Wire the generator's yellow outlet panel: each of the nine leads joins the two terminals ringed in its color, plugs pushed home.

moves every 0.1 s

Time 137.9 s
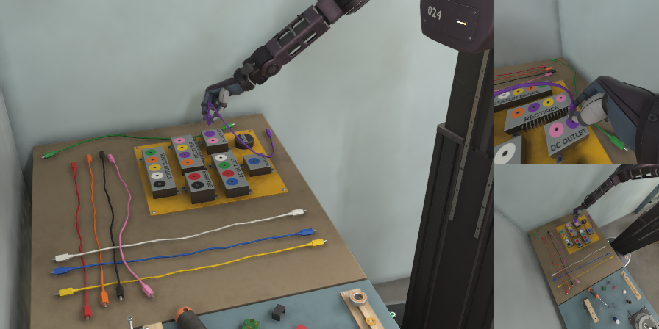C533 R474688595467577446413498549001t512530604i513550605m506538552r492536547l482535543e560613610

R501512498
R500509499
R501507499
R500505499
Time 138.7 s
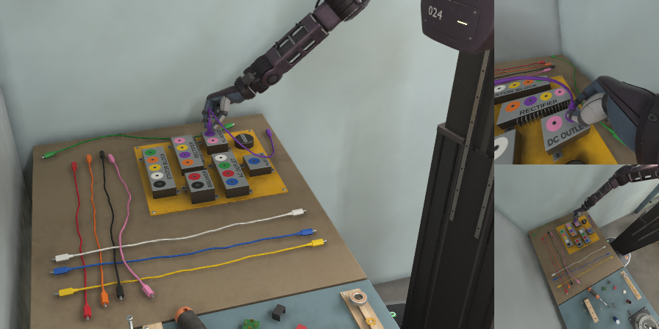C533 R474693595467577446413497549001t513530604i514550605m505538552r492536547l482535543e557615608

Rt501520491i503482492
Rt501522491i503479491
Rt501523489i501477488
hold
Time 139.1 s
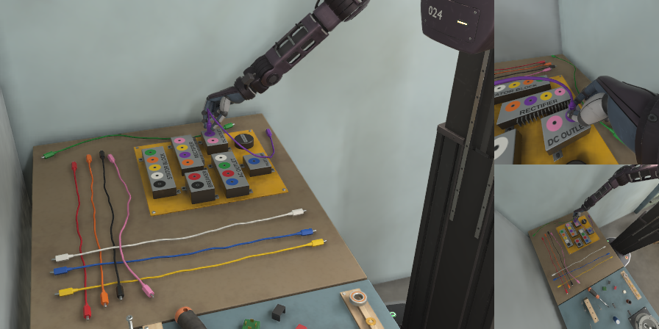C533 R474693595467578446413497549000t513531604i514550605m505538552r492536547l482535543e557615608

R501502499i504477489
R501503499
hold
R502501498
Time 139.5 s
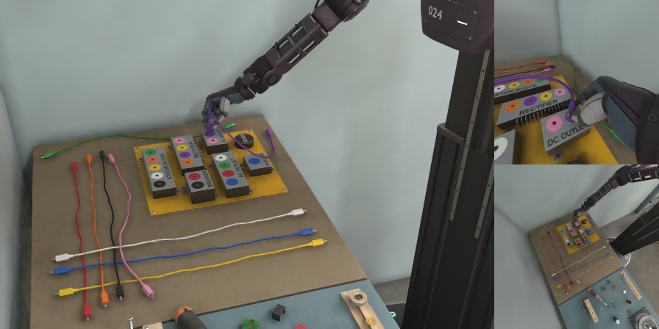C533 R474693595467577446413497549000t514531604i513549605m506538552r492536547l482535543e557615607

R503500497
R504498497
hold
hold
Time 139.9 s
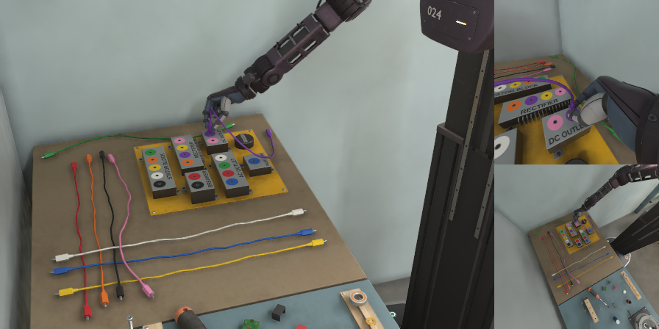C533 R474693595467578446413497549000t513531604i513549605m506538552r492536547l482535543e559616608

hold
hold
R500500499
R499501500t503527487i505474487
